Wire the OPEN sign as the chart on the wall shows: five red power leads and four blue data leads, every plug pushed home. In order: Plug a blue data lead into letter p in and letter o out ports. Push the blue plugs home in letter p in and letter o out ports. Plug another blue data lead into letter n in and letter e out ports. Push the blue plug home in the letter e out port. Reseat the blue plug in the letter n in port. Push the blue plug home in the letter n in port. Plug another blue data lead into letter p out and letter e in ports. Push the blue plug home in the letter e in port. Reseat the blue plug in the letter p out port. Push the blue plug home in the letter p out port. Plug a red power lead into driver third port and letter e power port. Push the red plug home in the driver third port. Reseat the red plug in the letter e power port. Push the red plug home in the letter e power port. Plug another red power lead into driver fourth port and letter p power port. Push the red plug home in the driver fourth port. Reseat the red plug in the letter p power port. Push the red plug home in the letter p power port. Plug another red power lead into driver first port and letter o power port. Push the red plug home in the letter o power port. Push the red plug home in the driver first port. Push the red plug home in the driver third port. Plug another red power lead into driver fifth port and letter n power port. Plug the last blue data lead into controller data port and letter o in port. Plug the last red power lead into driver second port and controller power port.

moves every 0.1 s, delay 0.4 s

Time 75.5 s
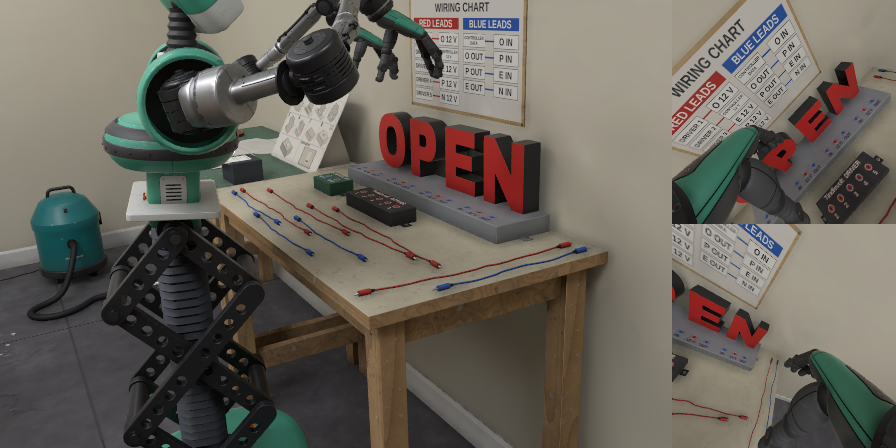C518 R535541623500600500597500523096t515488623i521606624m504606625r487607622l472604602e496527541 L520552722500600500403500476096t515512623i521394624m504394625r487393622l472396602e434551750

hold
Lm500502500
Li498500500m500519499r500511501l500502501
Li496500500m500544485r500542494l502524507
Li495500500m501555462r502564467l506554496
Lm502541456r503551448l507561468
Li498500500m502518469l504538454
Lm501504487r501504479l502512463
Lm500501493l500500483
Lr500500495l501500494
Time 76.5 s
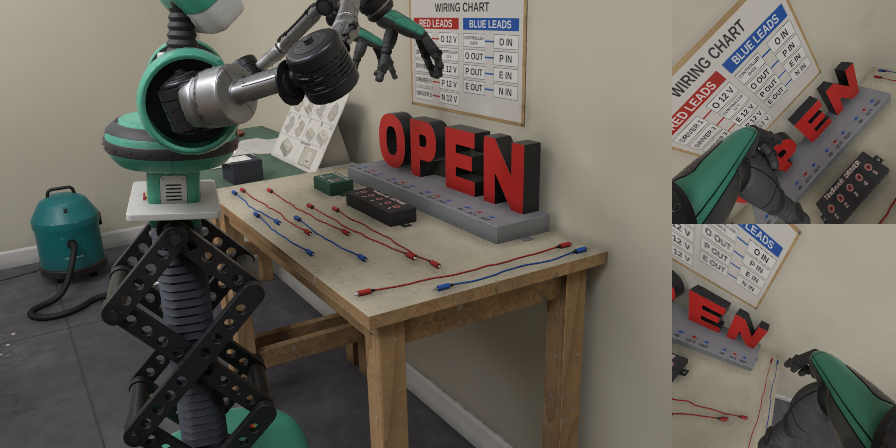C518 R535541623500600500597500523096t515488623i521606624m504606625r487607622l472604602e496527541 L520552722500600500403500476076t515512623i517395624m505447600r488450603l476437606e434551750

Rm500498500
Ri498500500m500481499r500489501l500498501 Lr500499497
Ri496500500m500456485r500458494l502476507
Ri495500500m502445462r502437467l506446496
Rm502458456r503449447l507439468
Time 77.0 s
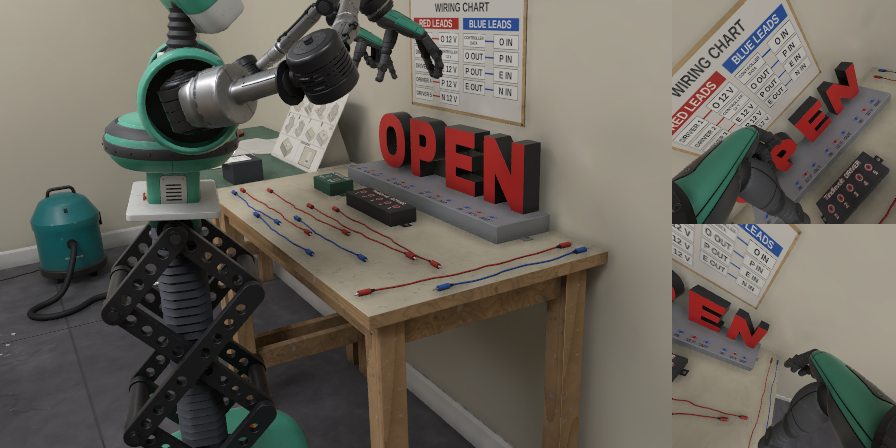C518 R535541623500600500597500523096t515488623i521606624m504606625r487607622l472604602e496527541 L520552722500600500403500476072t515512623i515395624m506456575r490461568l479461560e434551750

Ri498500500m502482469r502476456l505461455
Rr501496479l501489465
Rm500499494l500501483
Rm500500495r500500498
R500499500r500501496l501500497 L500499500
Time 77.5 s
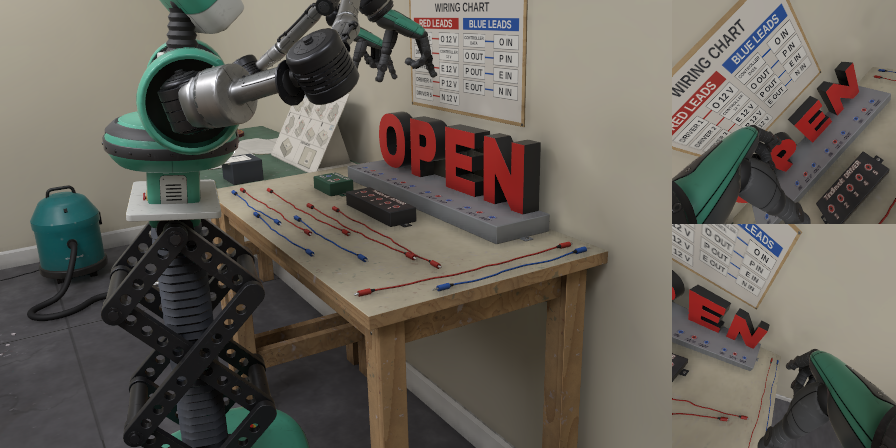C518 R535541623500600500597500523072t515488623i516604624m506545585r490540580l478542587e496527541 L520552722500600500403500476071t515512623i515394624m506456575r490460567l479461559e434551750

Re501502501 Le502502500
R499499500r500500498e502504502 Le504505500
R500499500r500500499e503507503 L500499500e507508500
Re504508504 Le509509499
R500499500e504510505 Le510511499
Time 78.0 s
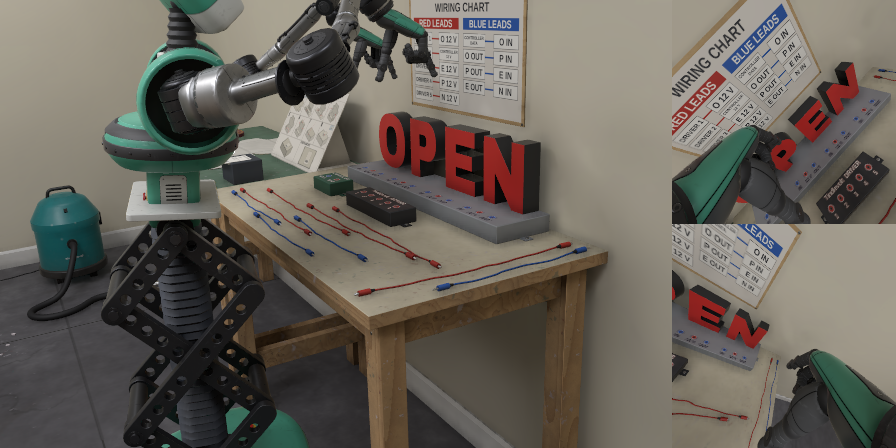C518 R535541623500600500597500523072t515488623i516605624m506544574r490540568l479539560e496527541 L520552722500600500403500476071t515512623i515394624m506456575r490460567l479461559e434551750

R499498500e505510505 Le511512499
Re505511506 L499499500e512512499
Re505510506 Le512511499
Re505511506 Le513511499
R500499500e506512507 Le514512499
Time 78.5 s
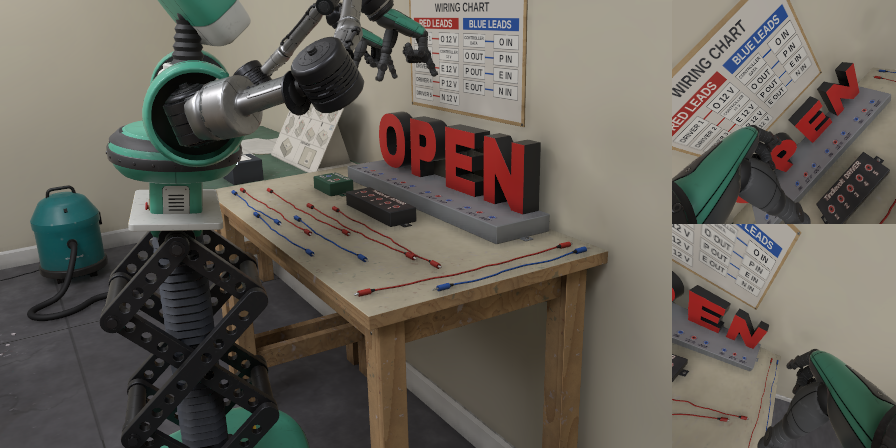C518 R535541623500600500597500523072t515488623i516605624m506544574r490540566l479539560e498531543 L520552722500600500403500476071t515512623i515394624m506456575r490460567l479461559e437555750

Re506513508 Le515513498
Re506512508 Le515512498
Re506512508 L500499499e515512498
R500500500e505510507 L500500500e513510498
R500500500e503507505 Le509507499
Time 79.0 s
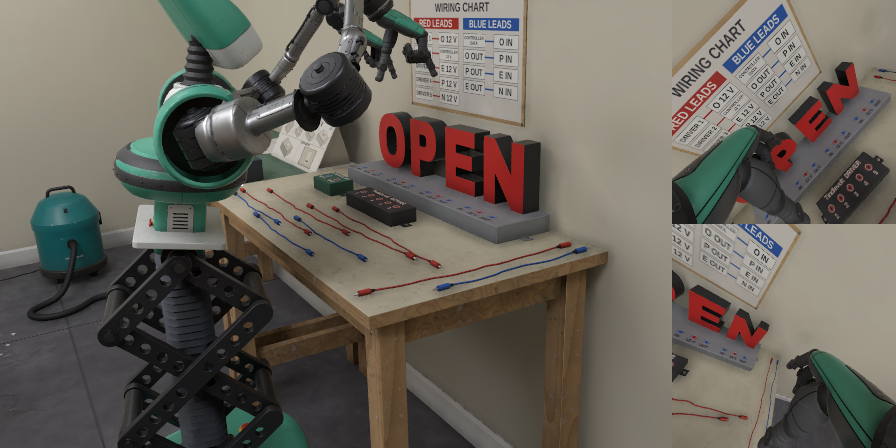C518 R535541623500600500597500523072t515488623i516605624m506544574r490540566l479539560e502539547 L520552722500600500403500476071t515512623i515394624m506456575r490460567l479461559e446564749

Re502504503
R499501500
hold
hold
hold
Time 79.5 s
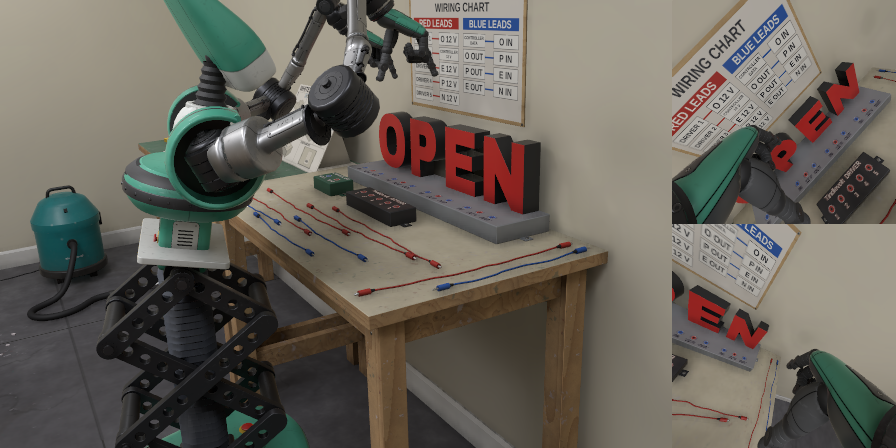C518 R536541623500600500597500524072t515488623i516605624m506544574r490540566l479539560e504543550 L520552722500600500403500476071t515512623i515394624m506456575r490460567l479461559e451568748

hold
R494500496e496497494
R486500492e491494487
R478499488e486490482 L499500499
R474499486e482488479
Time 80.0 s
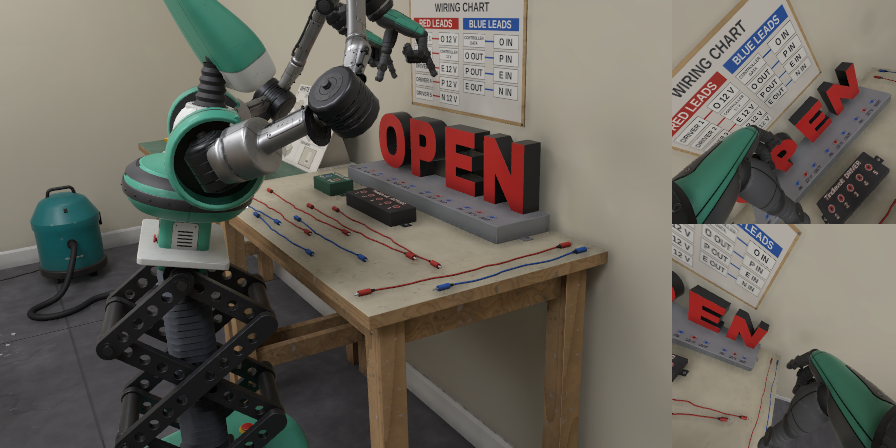C518 R535541623500600500597500524072t515488623i516605624m506544574r490540566l479539560e504544550 L520552722500600500403500476071t515512623i515394624m506456575r490460567l479461559e451568748

R477499488e482489480
R483500491e487493486
R490499495e491494492
R496500498e494495496
R499500499
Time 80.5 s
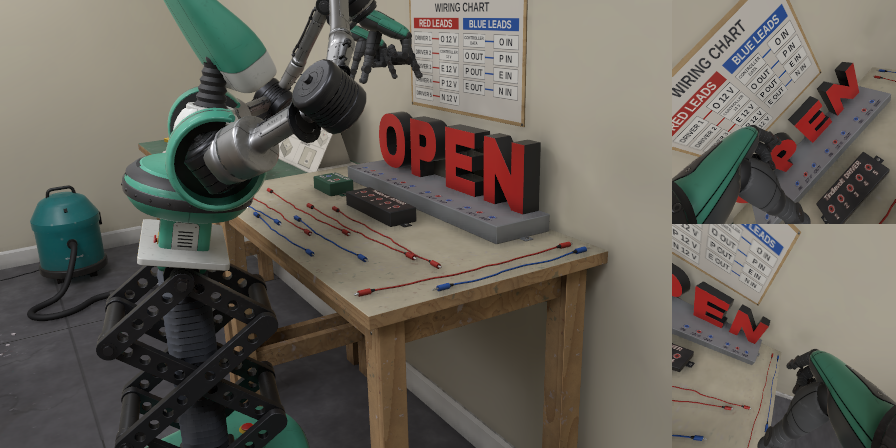C518 R526541618500600500597500523072t515488623i516605624m506544574r490540566l479539560e498540543 L520552722500600500403500476071t515512623i515394624m506456575r490460567l479461559e452568748

hold
hold
hold
R499501501
R499502502501500501500
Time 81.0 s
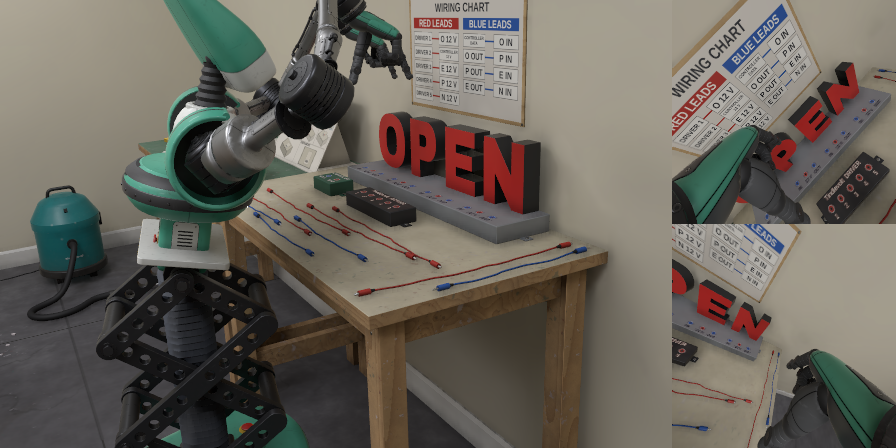C518 R522541616500600500597500523072t515488623i516605624m506544574r490540566l479539560e493537538 L520552722500600500403500476071t515512623i515394624m506456575r490460567l479461559e451568748

R498503505503499502500
R496506509505498504500e499501498
R493509513507498506500e498501497
R491510516509498508500e499502497
R489512519511498510500e499504495
R486513521513498512500e499504495
R483513524515499515500e499506494
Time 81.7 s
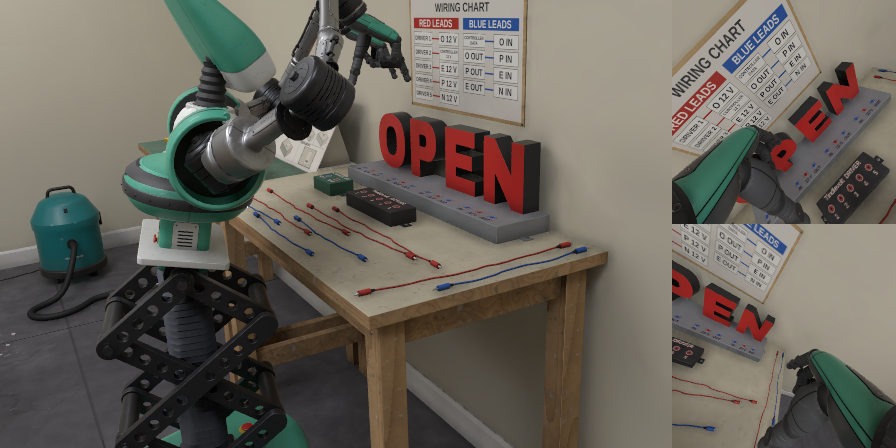C518 R521543619496600504597503525072t515488623i516605624m506544574r490540566l479539560e493538538 L520552722500600500403500476071t515512623i515394624m506456575r490460567l479461559e451568748

R480511526517499519500e499506494
R477509527519501522500e499507493
R475505528521503526500e498507492
R474501528522505529500e498508492
R476495527523507533500e498509492
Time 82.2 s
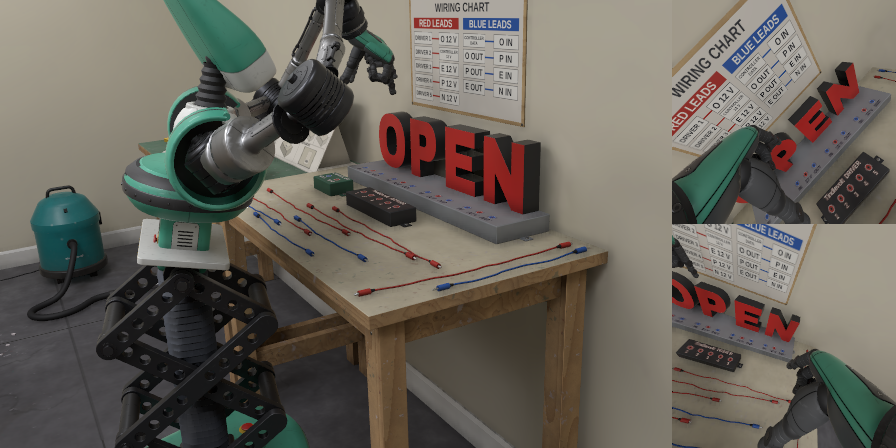C518 R513549631476594525594516530072t515488623i515605624m506544574r490540566l479539560e493539536 L520552722500600500403500476071t515512623i515394624m506456575r490460567l479461559e451568748

R480489525523510537500e498510491
R486484522523512541500e497510490
R495480519523515545500e496510490
R507478515523518548500e496511490
R518479512521520551500e497511491
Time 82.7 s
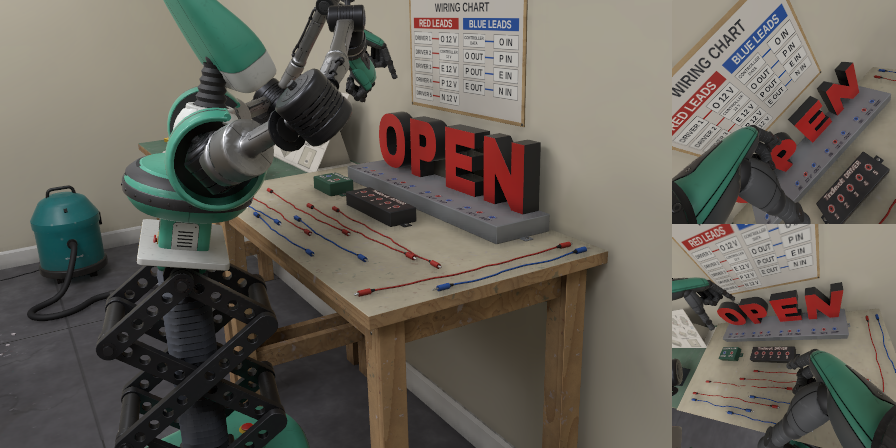C518 R499549648441556558580547536072t515488623i515605624m506544574r490540566l479539560e492543532 L520552722500600500403500476071t515512623i515394624m506456575r490460567l479461559e451568748

R527485510519521554500e499509495
R532496511516521557500e502506499
R533509513513521559500
R530526516508521560500
R526543517504522561500
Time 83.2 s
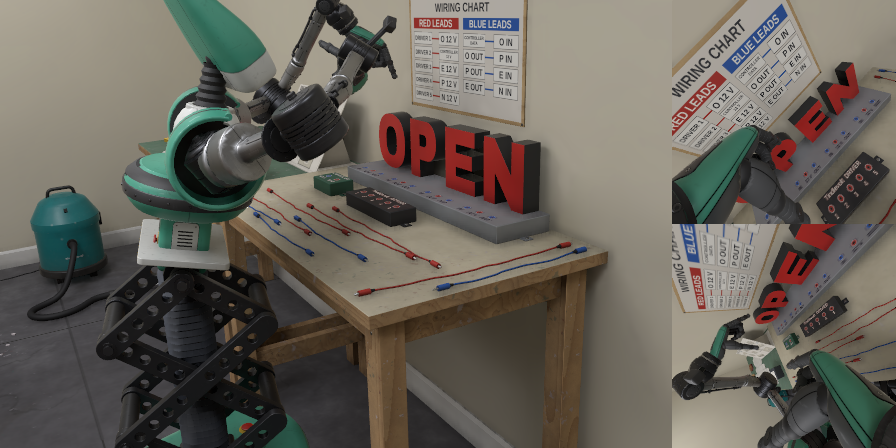C518 R499536659451473583536581547072t515488623i515605624m506544574r490540566l479539560e490548528 L520552722500600500403500476071t515512623i515394624m506456575r490460567l479461559e451568748

R522557514501524560500
R519566508498526558500
R515567501498529556500
R511561496499533552500e515493530
R507552493501534546500e512488531
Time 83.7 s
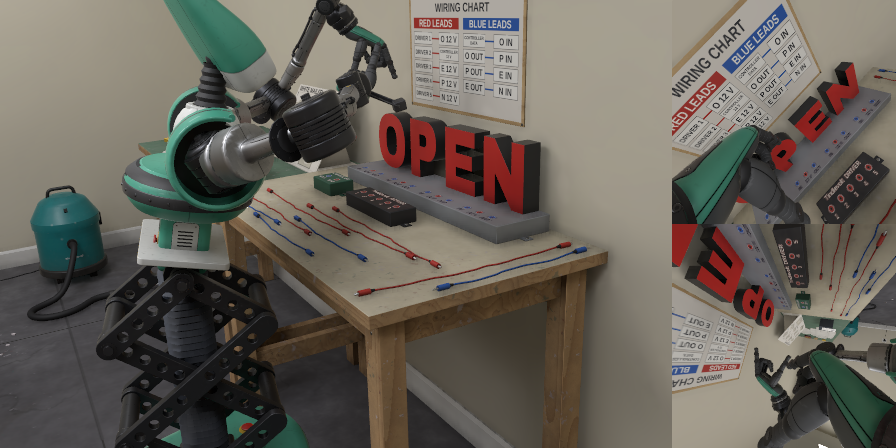C518 R520543666538448576468570564072t515488623i515605624m506544574r490540566l479539560e495549532 L520552722500600500403500476071t515512623i515394624m506456575r490460567l479461559e451568748

R503543490503535539500e510488530
R499537487504536533500e508488530
R495532485505536528500e507491531
R492528484505536523500e506492530
R490524483505536519500e504491530
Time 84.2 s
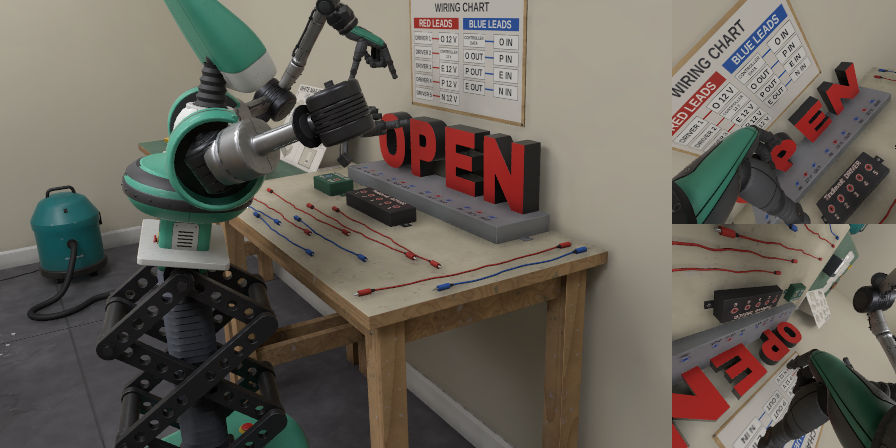C518 R530579665592519535460528588072t515488623i515606624m506544574r490540566l479539560e503546545 L520552722500600500403500476071t515512623i515394624m506456575r490460567l479461559e451568748

R489520482505535514500e503492528
R487516481504533510500e502494526
R487512482504532506500e502495525
R487509483503530503500e501496526
R488506485503527501500e500497524
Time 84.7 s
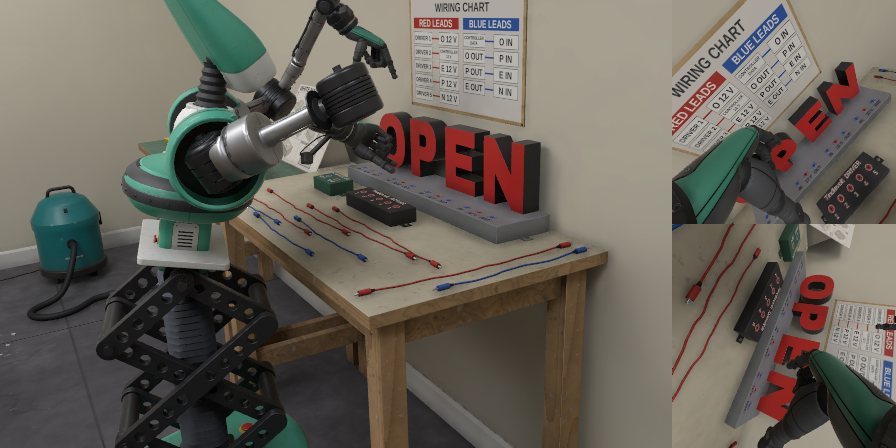C518 R527599654575563481516510598072t515488623i515606624m506544574r490540566l479539560e506542560 L520552722500600500403500476071t515512623i515394624m506456575r490460567l479461559e451568748

R488503486503524498500e499497522
R489501487502521497500e499498519
R490500488501518496500e498496517
R492499490501516495500
R493498492501513495500
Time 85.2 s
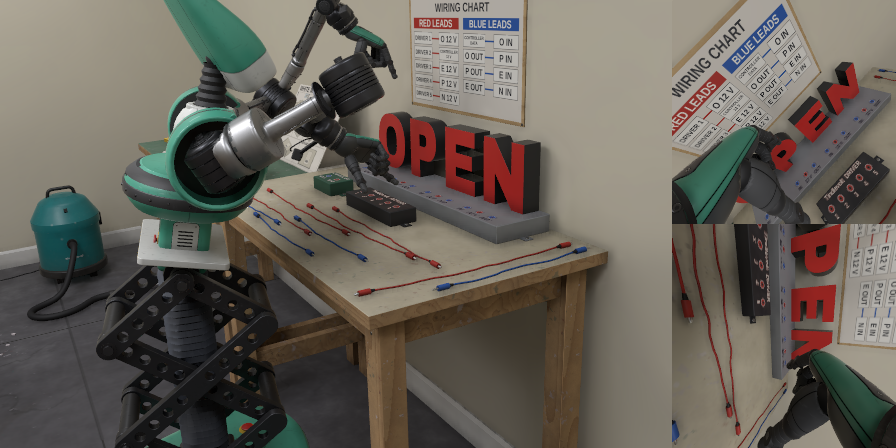C518 R519606643548573451566507575072t515488623i515606624m506544574r490540566l479539560e507539573 L520552722500600500403500476071t515512623i515394624m506456575r490460567l479461559e451568748

R494498494501510496500
R495498495501508497500
R497498496500506498500
hold
hold
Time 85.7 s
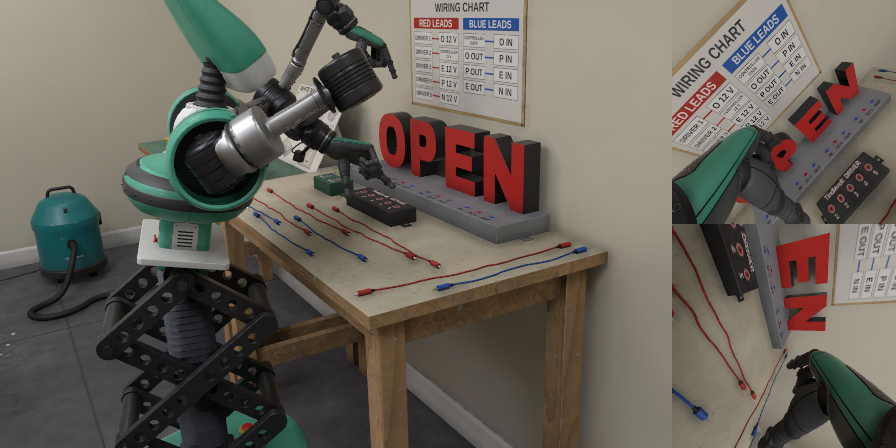C518 R514606636535572439587499549072t515488623i515606624m506544574r490540566l479539560e507538581 L520552722500600500403500476071t515512623i515394624m506456575r490460567l479461559e451568748

hold
B498501501
B493504504
B485508508
R497498501500500499500 B477513512
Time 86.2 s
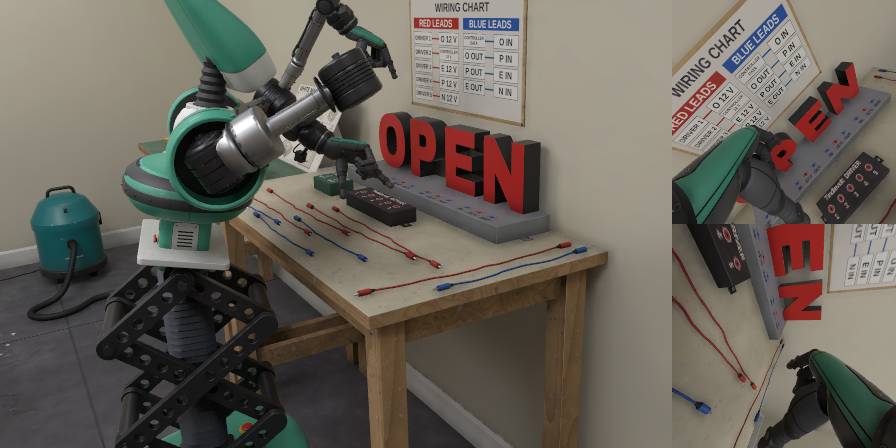C518 R512605635532571437591496541072t515488623i515606624m506544574r490540566l479539560e507538583 L520552722500600500403500476071t515512623i515394624m506456575r490460567l479461559e451568748

B470517515
B463520518
R498500500 B458522522
B454524524
B451526525
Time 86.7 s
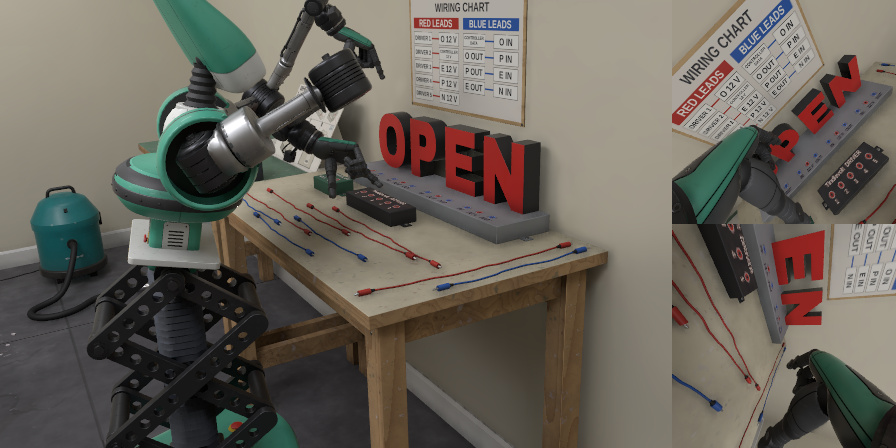C518 R504605640534571438590496544072t515488623i515606624m506544574r490540566l479539560e501538588 L509553727500600500404500473071t515512623i515394624m506456575r490460567l479461559e442568751

B449527526
B449527526
B450527526
B452525525
B456523522
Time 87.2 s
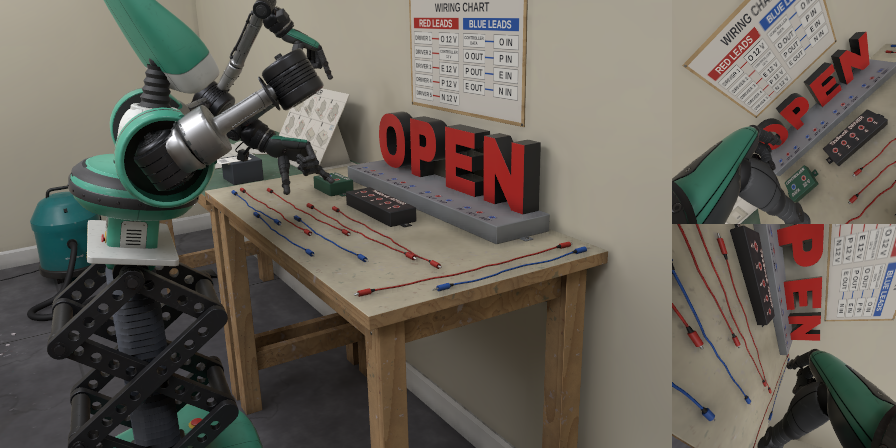C518 R475605654539571441586496552072t515488623i515606624m506544574r490540566l479539560e478538601 L473552742500600500406500465071t515512623i515394624m506456575r490460567l479461559e406568759

B461521520
B467518517
B474514513
B482510509
B490505505
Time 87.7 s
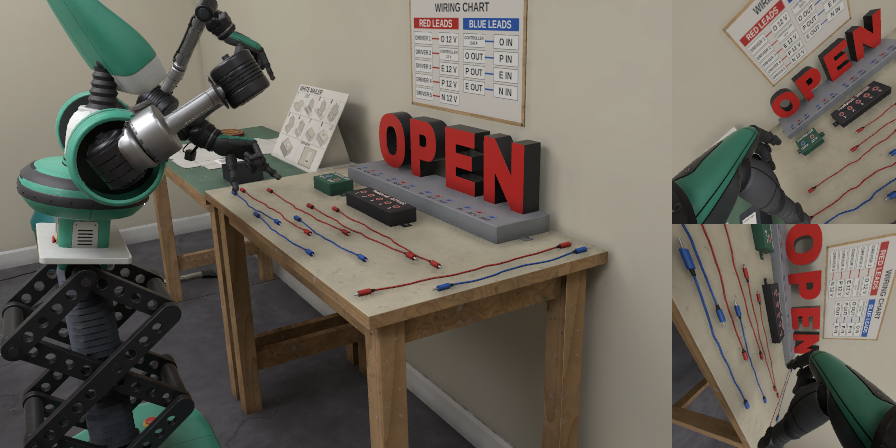C518 R443605666545570445580495559072t515488623i515606624m506544574r490540566l479539560e451538614 L433552753500600500410500456071t515512623i515394624m506456575r490460567l479461559e364568765

hold
hold
hold
hold
hold
